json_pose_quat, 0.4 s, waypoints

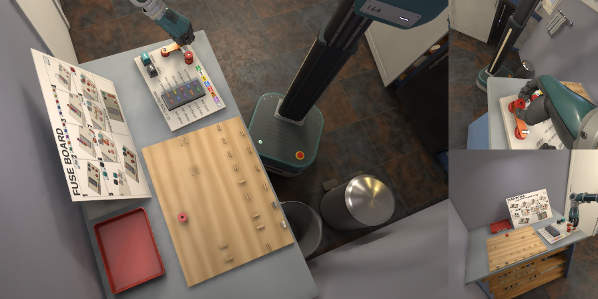R 144 -530 67, -2 3 -100, -7 100 3, 21, tips 15 29 124, 23 64 125, 7 65 125, -10 40 61, -21 40 56. Base. Camera 796 -244 1045, -32 -2 -95, -31 95 8
{"arm": {"position": [0.144, -0.530, 0.067], "rotation": [0.009, 0.033, -0.999, -0.016], "gripper": 0.021, "thumb": [0.015, 0.029, 0.124], "index": [0.023, 0.064, 0.125], "middle": [0.007, 0.065, 0.125], "ring": [-0.010, 0.040, 0.061], "little": [-0.021, 0.040, 0.056]}, "base": [0.000, 0.000, 0.000]}

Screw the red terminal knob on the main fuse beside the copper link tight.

{"arm": {"position": [0.144, -0.528, 0.068], "rotation": [0.004, -0.354, -0.935, -0.014], "gripper": 0.006, "thumb": [0.017, 0.042, 0.121], "index": [0.023, 0.060, 0.123], "middle": [0.006, 0.059, 0.123], "ring": [-0.010, 0.041, 0.057], "little": [-0.021, 0.040, 0.053]}}
